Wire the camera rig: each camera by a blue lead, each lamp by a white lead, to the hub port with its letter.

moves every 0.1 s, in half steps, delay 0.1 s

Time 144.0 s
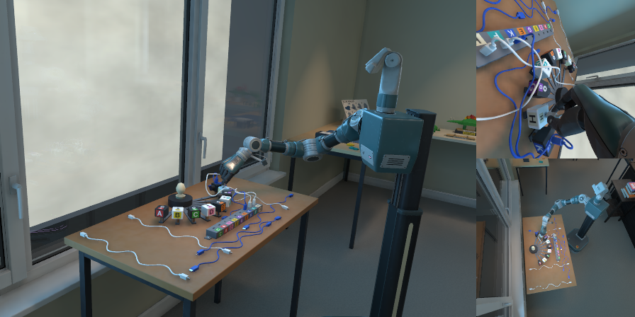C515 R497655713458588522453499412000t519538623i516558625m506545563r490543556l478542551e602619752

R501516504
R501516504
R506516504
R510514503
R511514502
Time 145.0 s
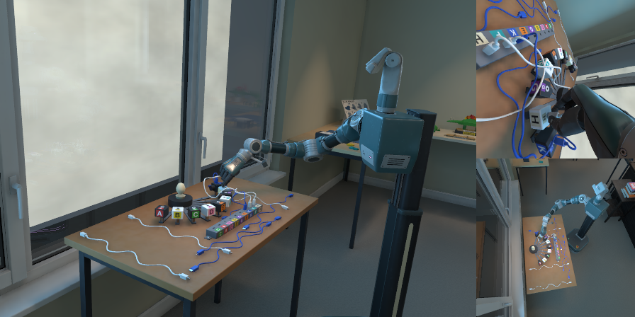C515 R497656713457588521453499412000t516539623i516559625m506545563r490543556l478542551e603619752

R501512504
hold
R505510502
hold
R505510502
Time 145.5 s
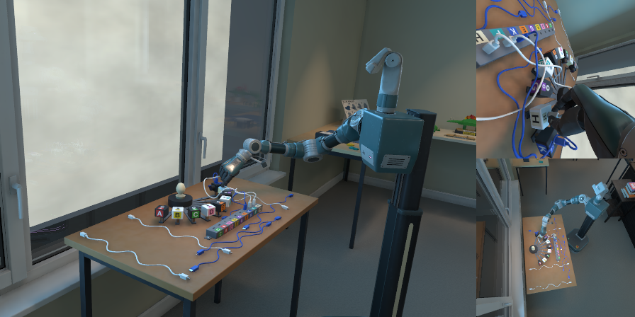C515 R497656714458588522453499412000t517539623i516559625m506545563r490543556l478542551e603619752

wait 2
R504506500t502523490i505474488r500500501l500500501
R502502499t500509496i502487495m500500502r500498503l500500503
R502500499t499492500i500504499m500500506r500497506l501498507
R502500499t498486501i499510500m500499507r500498508l501498505
R502498499t498485501i499511500m500499506l500499503
R504492499t499491501i499508501m500500505r500500504l500500502
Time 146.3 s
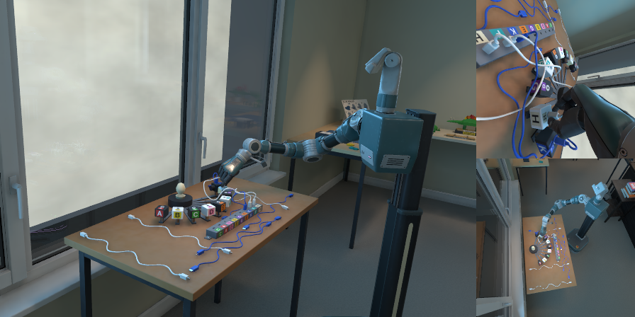C515 R496656714458588522453500412007t516532623i516563624m506545568r490540562l479540556e603619752

R507472495i500502500m500500505
R510446492t501500500m500500506
R513416489499500496500i500498500m500500504l500500501
R517394487495502493500t500501500m500500501
R516376479490504485500m500500499
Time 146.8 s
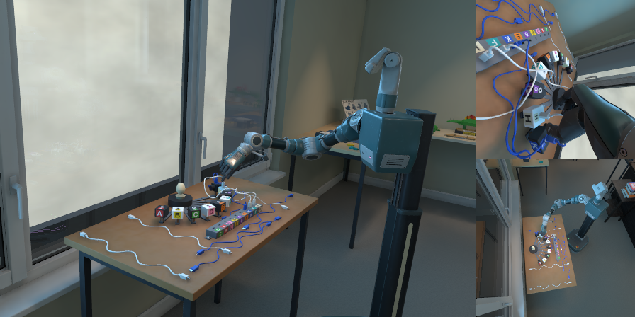C515 R498646713459589522453500412018t515524624i515570625m506544576r490540566l478540558e602616754

R514372474486506473500l501499501
R504384466480512465500
R495406463475516462500
R486438463473522461500
R480464465473526463500
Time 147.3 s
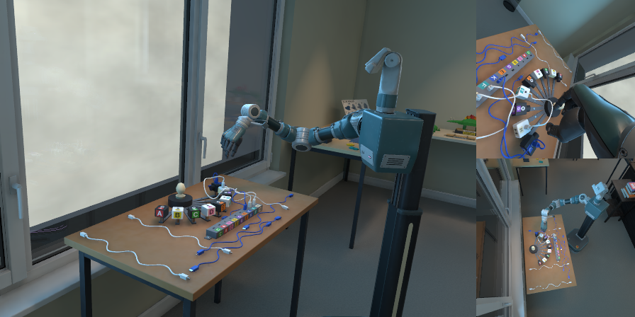C515 R501617706483598510446500416017t515524624i515569625m506544575r490540566l479539560e588604749

R480486465475528467500
R485496461474532471500
R498502454474536476500
R514502446473538480500
R532502437475540484500
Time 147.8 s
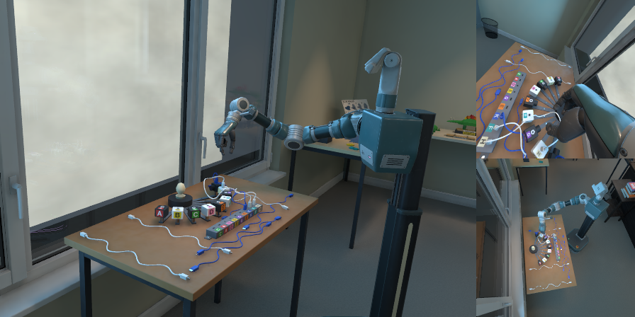C515 R498613695513598486425500434017t515524624i515569625m506544575r490540566l479539560e579602740

R545502432477544485500
R558504427479546489500
R566506424480548492500
R571514427481548494500
R570524429482548496500
